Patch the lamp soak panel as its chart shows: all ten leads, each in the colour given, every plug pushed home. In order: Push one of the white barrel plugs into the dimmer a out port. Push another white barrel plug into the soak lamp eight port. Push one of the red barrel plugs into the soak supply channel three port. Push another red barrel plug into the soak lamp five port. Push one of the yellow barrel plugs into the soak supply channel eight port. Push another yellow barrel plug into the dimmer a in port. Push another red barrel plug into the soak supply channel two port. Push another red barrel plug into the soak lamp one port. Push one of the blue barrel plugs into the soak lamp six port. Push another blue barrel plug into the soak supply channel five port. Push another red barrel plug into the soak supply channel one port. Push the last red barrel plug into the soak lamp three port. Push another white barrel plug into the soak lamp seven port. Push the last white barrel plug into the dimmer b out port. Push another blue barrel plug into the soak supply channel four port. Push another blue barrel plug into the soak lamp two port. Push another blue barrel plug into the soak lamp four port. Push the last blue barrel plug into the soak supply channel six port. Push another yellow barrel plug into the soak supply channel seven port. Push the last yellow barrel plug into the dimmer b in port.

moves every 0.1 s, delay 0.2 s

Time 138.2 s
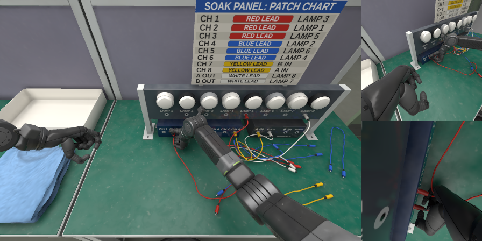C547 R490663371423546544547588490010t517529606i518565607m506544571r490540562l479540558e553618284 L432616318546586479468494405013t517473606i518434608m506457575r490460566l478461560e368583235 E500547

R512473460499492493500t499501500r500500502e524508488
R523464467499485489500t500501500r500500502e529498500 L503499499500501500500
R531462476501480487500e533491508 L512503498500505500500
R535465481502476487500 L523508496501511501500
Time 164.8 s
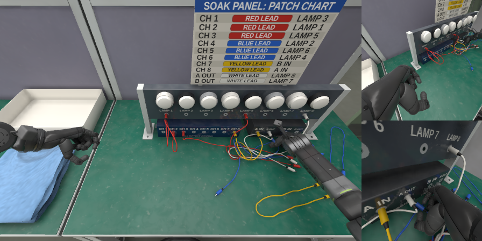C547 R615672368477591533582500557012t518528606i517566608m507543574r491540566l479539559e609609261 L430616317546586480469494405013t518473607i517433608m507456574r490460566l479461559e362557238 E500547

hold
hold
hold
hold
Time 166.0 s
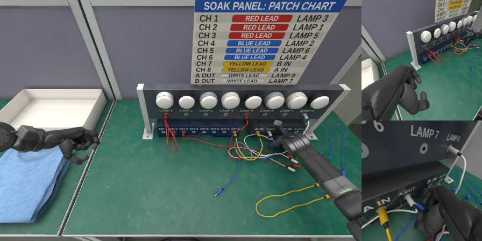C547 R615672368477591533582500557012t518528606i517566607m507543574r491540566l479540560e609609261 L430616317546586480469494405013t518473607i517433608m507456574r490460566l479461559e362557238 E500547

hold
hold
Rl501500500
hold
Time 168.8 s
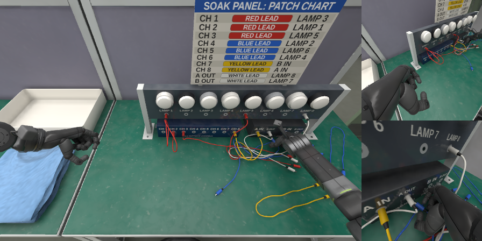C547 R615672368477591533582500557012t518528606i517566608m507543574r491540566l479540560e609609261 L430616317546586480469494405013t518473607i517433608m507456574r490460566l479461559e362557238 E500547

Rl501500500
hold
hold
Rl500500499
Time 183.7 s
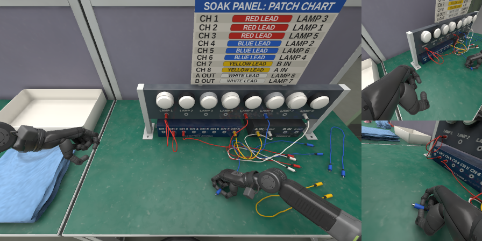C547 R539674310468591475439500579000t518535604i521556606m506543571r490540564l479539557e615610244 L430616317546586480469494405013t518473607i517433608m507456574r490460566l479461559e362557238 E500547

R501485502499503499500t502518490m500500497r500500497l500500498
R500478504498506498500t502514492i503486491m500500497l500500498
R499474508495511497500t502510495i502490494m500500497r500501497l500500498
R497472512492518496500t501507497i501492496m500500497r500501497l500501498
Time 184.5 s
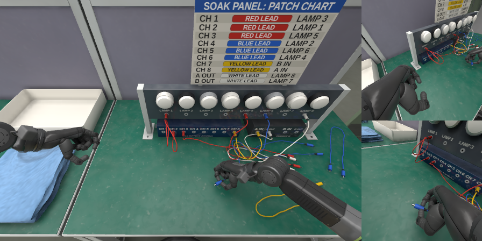C547 R537661314467591474460511591000t518535606i519556607m506544564r490541557l479540552e615609246 L430616317546586480469494405013t518473607i517433608m507456574r490460566l479461559e362557238 E500547

R496490517488525498500t502517490i503484490m500501500l500501500
R497492517488525500500t503519489i504483488l500501500
R497494516488525501500t502515492i503486491
R497496516487525502500t501510495i501490494m500500499r499501499l500501499
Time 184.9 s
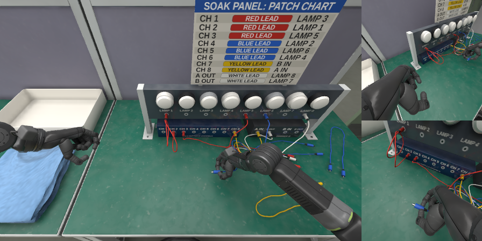C547 R536656321460587472496529596000t518535605i519556607m506545563r490543556l478541551e608615251 L430616317546586480469494405013t518473607i517433608m507456574r490460566l479461559e362557238 E500547

R496496517488525503500t501508496i501492496l500500499
R496498516488525504500
R497499516489525505500l501500500
R497500516489525506500
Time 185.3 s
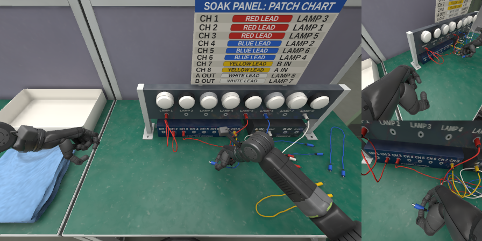C547 R534653328448581473527546585001t518535606i519556607m506545562r490544555l478542550e599619257 L430616317546586480469494405013t518473607i517433608m507456574r490460566l479461559e362557238 E500547

R496501516490525506500
R496501516490525507500
R496502516491525509500
R497503516492526510500
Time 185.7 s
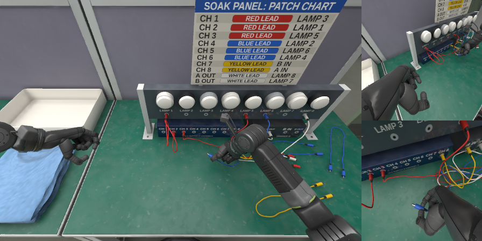C547 R531653335433572483550561562001t518535606i519556608m506545562r490544555l478542550e591622261 L430616317546586480469494405013t518473607i517433608m507456574r490460566l479461559e362557238 E500547

R496504516494526510500t502510495i502490494m500500501r500500501l500499501
R496505516495526510500t502508496i502492495
R496506516495525511500t502509496i502491495
R496508517496525512500t501508496i502492495
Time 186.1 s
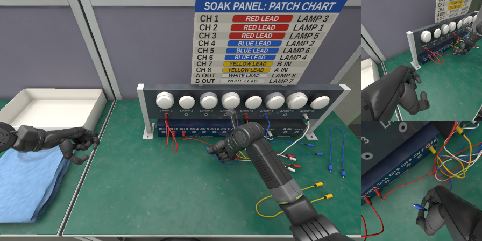C547 R529654342421562502558574534001t518535606i519556608m506545562r490544555l478542550e583626262 L430616317546586480469494405013t518473607i517433608m507456574r490460566l479461559e362557238 E500547

R496511521497524511500
R496516525498522510500t500509496i501490495e483503502
R497516527500517508500e493498508
R499516523500511505500t501512495i502488494e499496511
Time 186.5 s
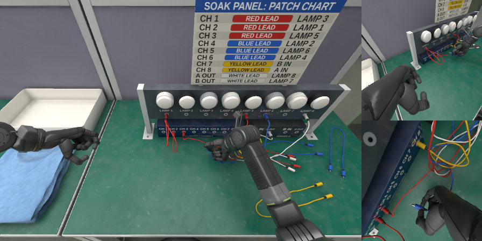C547 R527657351417549527553584509001t518535606i520556608m506545563r490544556l478542551e574629261 L430616317546586480469494405013t518473607i517433608m507456574r490460566l479461559e362557238 E500547

R501511515t502514493i503487492
R501505507t503516491i504485490
R500500501501500500500t502512494i502488493m500500499r500500499l500501499
Rt502510495i502490494
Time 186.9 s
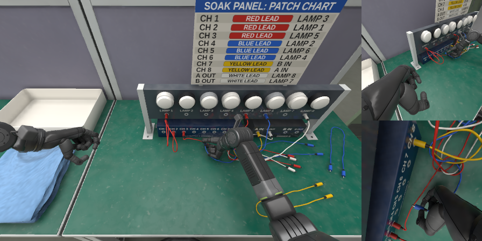C547 R526663361419543541547588500001t517535606i519556608m506545563r490544556l478542551e572628265 L430616317546586480469494405013t518473607i517433608m507456574r490460566l479461559e362557238 E500547

hold
Rl501500500
hold
hold
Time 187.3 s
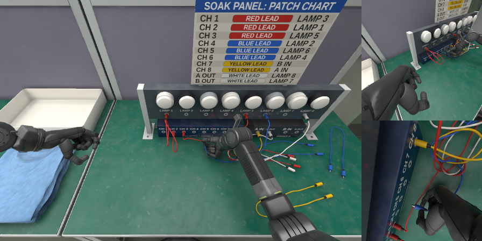C547 R526663361419543541547588500001t517535606i519556608m506545562r490544555l477542550e572628265 L430616317546586480469494405013t518473607i517433608m507456574r490460566l479461559e362557238 E500547

hold
hold
hold
hold
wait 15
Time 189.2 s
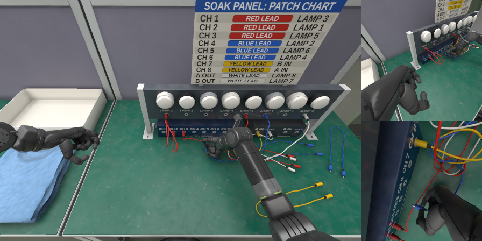C547 R526664361419543541547588500001t517535606i519556608m506545562r490544555l478542550e572628265 L430616317546586480469494405013t518473607i517433608m507456574r490460566l479461559e362557238 E500547

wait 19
R502500507497501500500
R503500515496502500500e501490519
R503499519497502501500e505487522
R503500517e504489518
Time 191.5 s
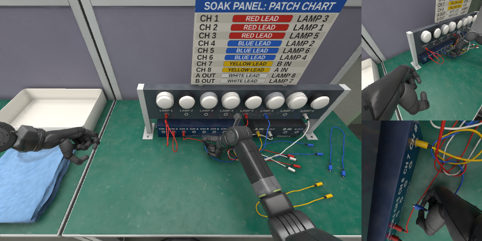C547 R526664362420543541547588499001t517535606i519556608m506545562r490544555l478542550e571627266 L430616317546586480469494405013t518473607i517433608m507456574r490460566l479461559e362557238 E500547

R502499512
R501499508
R501498506
R501498505
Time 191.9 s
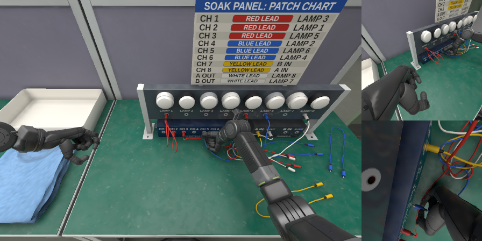C547 R527664369420544541546588496001t517535606i519556608m506545562r490544555l478542550e572623273 L430616317546586480469494405013t518473607i517433608m507456574r490460566l479461559e362557238 E500547

R501498504
R501498505t502512494i502488493m500500501
Rt503514493i503486492
Rt503516491i502484490
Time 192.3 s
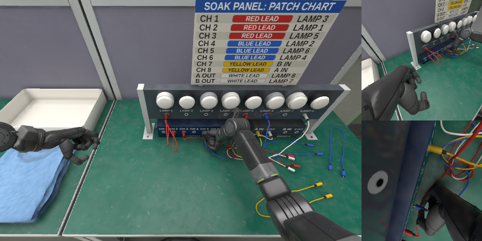C547 R527664371420544541546588495001t516535606i519556608m506545562r490544555l478542550e572622275 L430616317546586480469494405013t518473607i517433608m507456574r490460566l479461559e362557238 E500547

Rt504518489i502483488
Rt504520488i504481487
Rt504521487i504481486
R501497503500501499500
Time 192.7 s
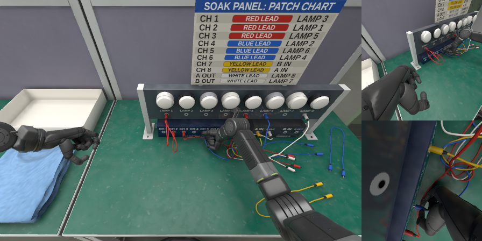C547 R527664371420544541546588495000t516535606i519556608m506545563r490544555l478542550e571622276 L430616317546586480469494405013t518473607i517433608m507456574r490460566l479461559e362557238 E500547

R500496504499503499500
R500496506498504500500
R501496507498503501500e502495508
R501496508e505493509
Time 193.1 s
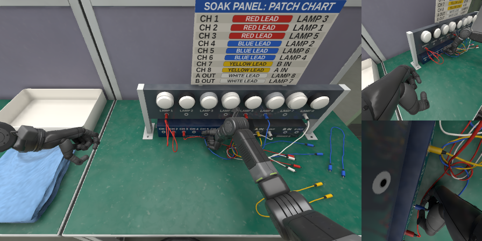C547 R527664371422545542547588493000t515536606i519556608m506545563r490544555l478542550e571622276 L430616317546586480469494405013t518473607i517433608m507456574r490460566l479461559e362557238 E500547

R502496510501501500500e505493509
R501496511e501493508
R501496511
hold
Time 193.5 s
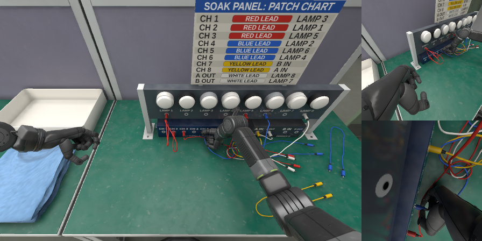C547 R527663373422546543547588490000t514536606i519556608m506545563r490544555l478542550e572620279 L430616317546586480469495405013t518473607i517433608m507456574r490460566l479461559e362557239 E500547

R501496507
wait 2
R501497503t506518490i504482488m500500501r500499501l500499501
R501499500t505508496i502493494m500499505r500500503l501498503
R500499499t503496501i499506499m500501507r500498505l501498506
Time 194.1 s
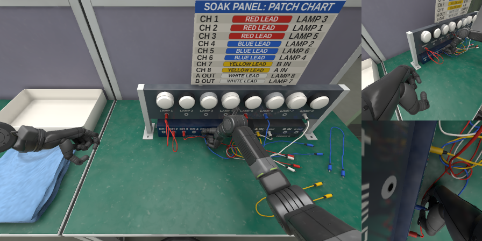C547 R527664374422546543547588490000t514536606i519556608m506545563r490544555l478542550e572620279 L430616317546586480469495405013t518473607i517433608m507456574r490460566l479461559e362557239 E500547

R502498498t502493500i498510500m500499509r500498506
R507496491t502491501i498511501m500499507l500499503
R513492481499499499500l500500502
R521484472499497496500t500498500i500502500r500500502l500500502
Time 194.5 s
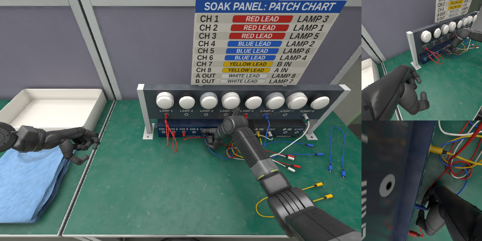C547 R527663373422545544547588491003t517534606i518559607m506545569r490542560l479540555e573620278 L430616317546586480469494405013t518473607i517433608m507456574r490460566l479461559e362557238 E500547

R525476466500494493500i500499500r500500502
R525469467500486490500r500500502l500500502
R521465472501480488500r500500502
R519464477502476487500l501500501
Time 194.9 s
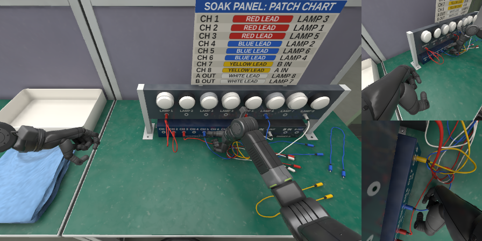C547 R534658362424550541552585492013t518527606i517568608m506543574r490541564l478540558e581622270 L430616317546586480469494405013t518473607i517433608m507456574r490460566l479461559e362557238 E500547

R517466479503475488500r500499501l501499501
R516470481504474488500e529480503
R515474481506474489500e528481500
R516478481507474490500
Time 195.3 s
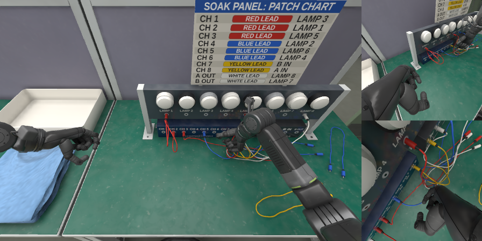C547 R542644351424563519565575512013t517527606i517567608m506543574r490541566l479539560e593617270 L430616317546586480469494405013t518473607i517433608m507456574r490460566l479461559e362557238 E500547

R516481481508475491500 L503499500
R516484482509475491500 L511503502500501501500
R515487482510475492500 L520508505501501501500
R515490481510475493500 L532514509501502501500
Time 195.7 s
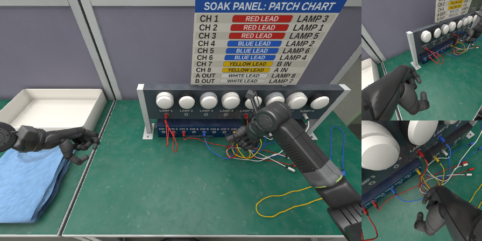C547 R548635343432573499566562543013t517527606i517567608m506543574r490540566l479539560e604610268 L430616317546586480469494405013t518473607i517433608m507456574r490460566l479461559e362557238 E500547

R515490482511476495500 L540518512502502502500
R515489482511476496500 L548522514503502502500
R515488482512475497500 L551523515503502502500
R514487482512475498500 L553524515503503502500e526544539
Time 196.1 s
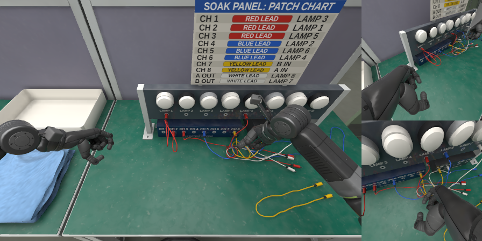C547 R554631335442581488551547572013t517527606i517567608m506543574r490540566l479539560e614604261 L442622321544587480466495406013t518473607i517433608m507456574r490460566l479461559e364569246 E500547

R514486482512476499500 L552523516503503503500e529540538
R514485482512475501500 L553525515503502503500
R514484482512475502500 L550523515503502502500
R514483481512475503500 L545521513502502502500
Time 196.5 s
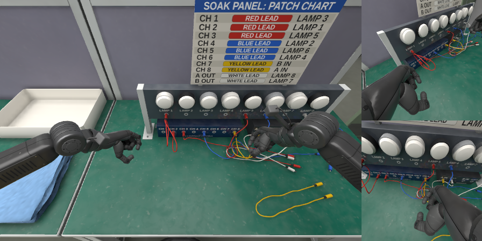C547 R560626327450585484523531592013t517527606i517567608m506543574r490540566l479539560e625595250 L463632327541589481463497407013t518473607i517433608m507456574r490460566l479461559e374587262 E500547

R513483481512475504500 L538518511502502502500
R512484483511477504500 L528514508502501501500
R510485487509480504500 L520510506
R505490492505488503500e504483492 L510505503501500500500
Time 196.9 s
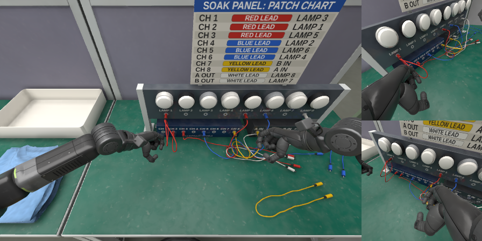C547 R566620320454587481488515598013t517527606i517567608m506543574r490540566l479539560e633579238 L481641333538591482460499408013t518473607i517433608m507456574r490460566l479461559e388599273 E500547

R501496497502495502500 L503501501
R499499499
hold
hold
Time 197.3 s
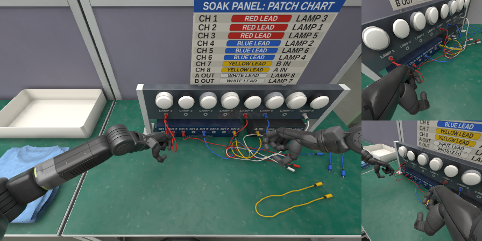C547 R569616316454586480470506595013t517527606i517567608m506543574r490540566l479539560e635571234 L487644334537591483459500409013t518473607i517433608m507456574r490460566l479461559e393603276 E500547

hold
R498499499 L498499499
hold
R498499499
hold
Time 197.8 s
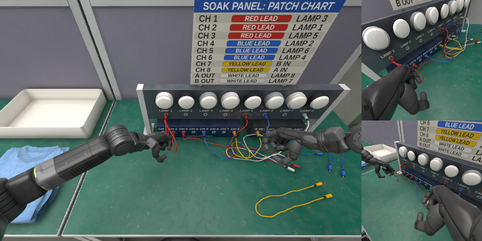C547 R568616316453586480470506595013t517527606i517567608m506543574r490540566l479539560e635572234 L486644334537591483460500409013t518473607i517433608m507456574r490460566l479461559e393603276 E500547

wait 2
B500499500
B500494500
B500488500
B500481500
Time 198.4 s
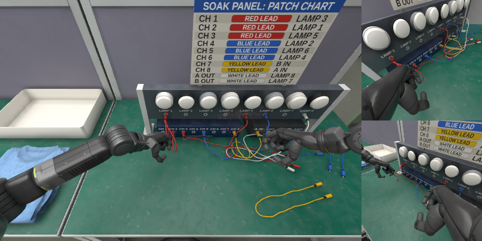C547 R568616316453586480470506595013t517527606i517567608m506543574r490540566l479539560e635572234 L486644334537591483460500409013t518473607i517433608m507456574r490460566l479461559e393602275 E500547

L502499500 B500474500
B500468500
B500462500
B500457500
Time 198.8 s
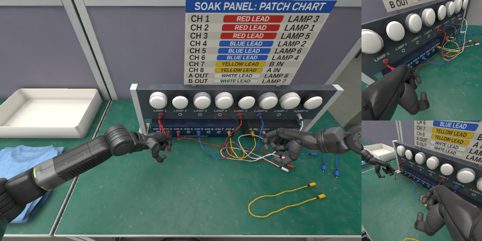C547 R569616316454586480470506595013t517527606i517567608m506543574r490540566l479539560e634572234 L487644334538591483460500409013t518473607i517433608m507456574r490460566l479461559e392602275 E500547

B500451500
B500447500
B500443500
B500439501
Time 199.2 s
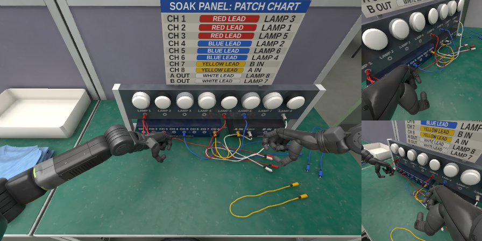C547 R569616316454586480470506595013t517527606i517567608m506543574r490540566l479539560e633572234 L487644334537591483460500409013t518473607i517433608m507456574r490460566l479461559e391602275 E500547

B500436501
B500435500
B501433500
B501433500
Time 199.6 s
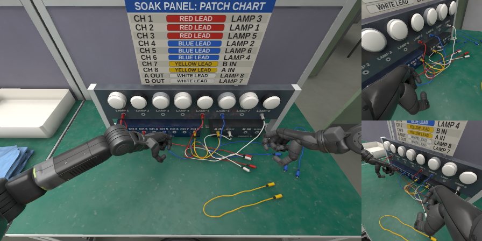C547 R568616316454586480470506595013t517527606i517567608m506543574r490540566l479539560e635572234 L486644334537591483460500409013t518473607i517433608m507456574r490460566l479461559e393602275 E500547

B500433500
B500432500
B500433500
B500437500
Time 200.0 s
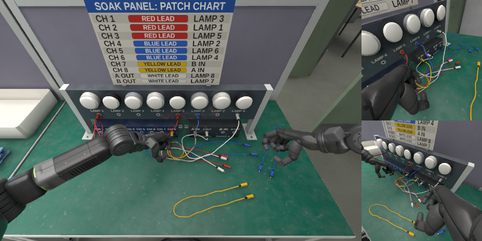C547 R568616316453586480470506595013t517527606i517567608m506543574r490540566l479539560e632572234 L486644334537591483460500409013t518473607i517433608m507456574r490460566l479461559e389602275 E500547

B500438500
B500443501
B500446500
B500451500
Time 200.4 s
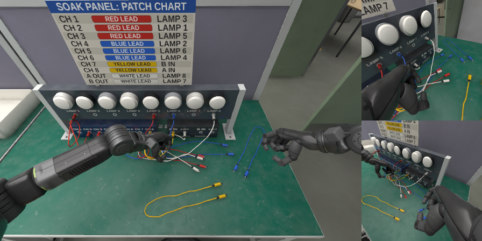C547 R568616316453586480470506595013t517527606i517567608m506543574r490540566l479539560e631572234 L486644334537591483460500409013t518473607i517433608m507456574r490460566l479461559e389602275 E500547

B500455500
B500461500
B500466500
B500473500
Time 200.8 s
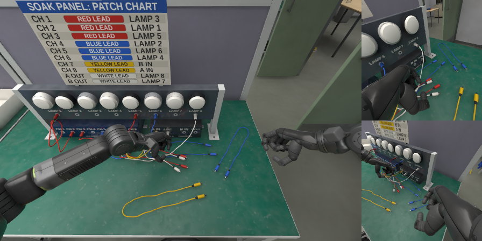C547 R568616316453586480469506595013t517527606i517567608m506543574r490540566l479539560e632572234 L486644334537591483460500409013t518473607i517433608m507456574r490460566l479461559e390602275 E500547

B500479500
B500486500
B500492500
hold
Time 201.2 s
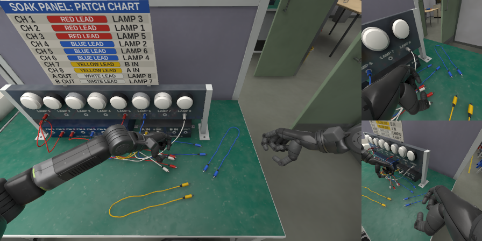C547 R568616316453586480469506595013t517527606i517567608m506543574r490540566l479539560e633572234 L485644334537591483460500409013t518473607i517433608m507456574r490460566l479461559e391602275 E500547

hold
hold
hold
hold
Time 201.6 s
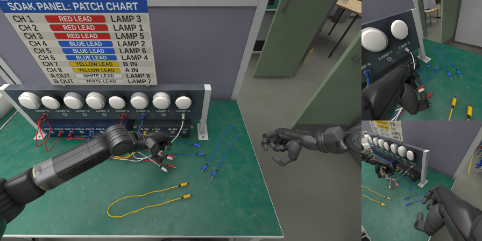C547 R568616316454586480470506595013t517527606i517567608m506543574r490540566l479539560e635572234 L486644334537591483460500409013t518473607i517433608m507456574r490460566l479461559e393602275 E500547

L500507506
L499515513
L499524520
L499528522
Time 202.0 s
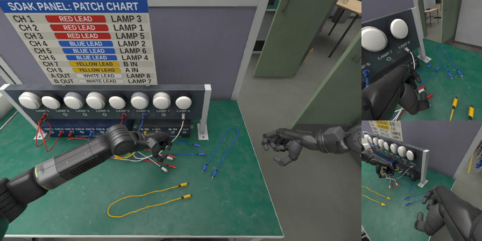C547 R568616316453586480470506595013t517527606i517567608m506543574r490540566l479539560e635572234 L486646336537591483460500409013t518473607i517433608m507456574r490460566l479461559e393603276 E500547

L499532517
L499532509
L499528503
L499521500
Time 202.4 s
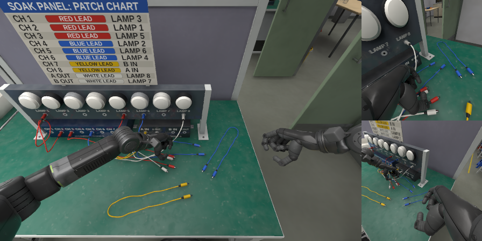C547 R568616316453586480470506595013t517527606i517567608m506543574r490540566l479539560e635572234 L486657343537591483459499409013t518473607i517433608m507456574r490460566l479461559e398606278 E500547

L498511500
hold
L499499500
hold
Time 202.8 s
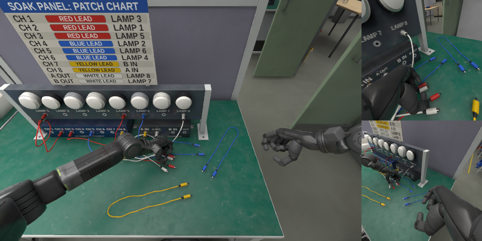C547 R568616316453586480470506595013t517527606i517567608m506543574r490540566l479539560e635572234 L486665344537591483459500409013t518473607i517433608m507456574r490460566l479461559e401608277 E500547

L500501500500499500500
L502513499500496500500
L505524498500493500500
L504524498500494500500
L501516500
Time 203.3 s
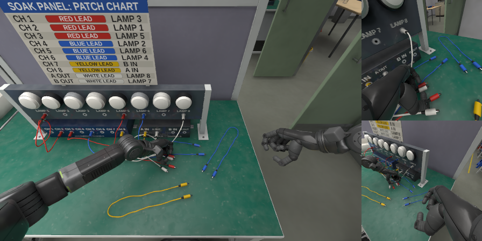C547 R568616316453586480470506595013t517527606i517567608m506543574r490540566l479539560e635572234 L487669344538591484463500407013t518473607i517433608m507456574r490460566l479461559e402610277 E500547

L498513498
L497513497
Li499496505
L497512497i498495506
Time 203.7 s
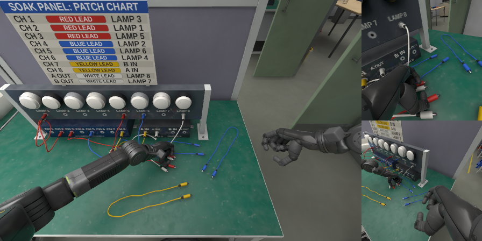C547 R568616316453586480470506595013t517527606i517567608m506543574r490540566l479539560e635572234 L488672345539591488466502406012t518473607i518436604m507456574r490460566l479461559e405613275 E500547

L498512500i498494507
L499512503i497493508
L500512505i497492508
L500512505i497491508
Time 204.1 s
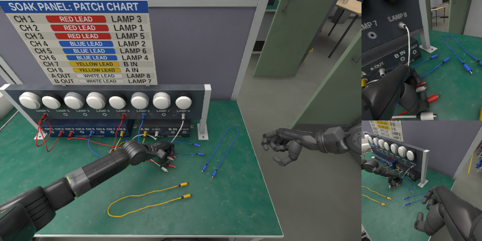C547 R568616316453586480470505595013t517527606i517567608m506543574r490540566l479539560e635572235 L489672346539591488467503406011t518473607i519437604m507456574r490460566l479461559e405613276 E500547

L499512503i497490509r500501500
L498511499i497489509
L497505494i498494504
L495495491i499496502
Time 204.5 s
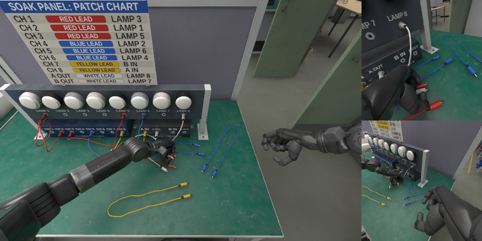C547 R568616316453586480470506595013t517527606i517567608m506543574r490540566l479539560e635572234 L489673349539591488467501406014t518473607i517432610m507456574r490460566l479461559e408613278 E500547

L490488490i499499501
L486482491i500502499r500499500e481490496
L489485494i501504497
Li501504497
